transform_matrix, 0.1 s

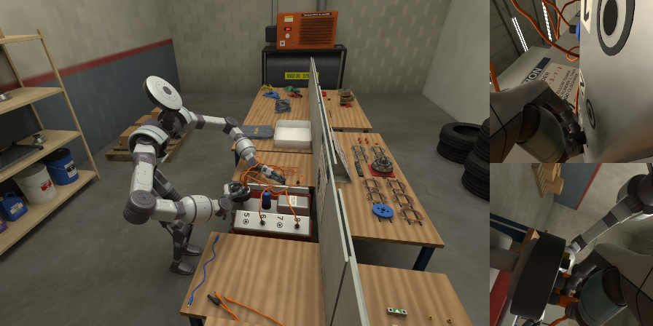R 590 -133 169, 67 72 -16, -70 69 17, 5, tips 16 45 152, 37 69 155, 9 72 156. L 829 115 69, 88 -6 -47, -26 77 -58, 9, tips 20 -43 153, 34 -72 154, 9 -73 154. Base. Camera 889 -1418 1148, -18 84 -52, 98 18 -4
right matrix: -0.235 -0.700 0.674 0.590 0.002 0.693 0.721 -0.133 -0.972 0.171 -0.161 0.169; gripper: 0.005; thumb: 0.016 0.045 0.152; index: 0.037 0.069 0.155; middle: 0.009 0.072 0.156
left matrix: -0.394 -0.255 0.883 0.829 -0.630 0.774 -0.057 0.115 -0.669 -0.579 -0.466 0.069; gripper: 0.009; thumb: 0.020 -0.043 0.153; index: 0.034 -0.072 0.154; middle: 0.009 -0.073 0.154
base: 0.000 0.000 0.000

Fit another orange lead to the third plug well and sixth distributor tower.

right matrix: -0.242 -0.694 0.678 0.595 -0.006 0.699 0.715 -0.136 -0.970 0.169 -0.173 0.156; gripper: 0.000; thumb: 0.029 0.093 0.126; index: 0.028 0.044 0.143; middle: 0.006 0.044 0.140
left matrix: -0.402 -0.259 0.878 0.831 -0.626 0.778 -0.057 0.112 -0.668 -0.572 -0.475 0.058; gripper: 0.000; thumb: 0.028 -0.092 0.127; index: 0.029 -0.049 0.144; middle: 0.006 -0.047 0.141
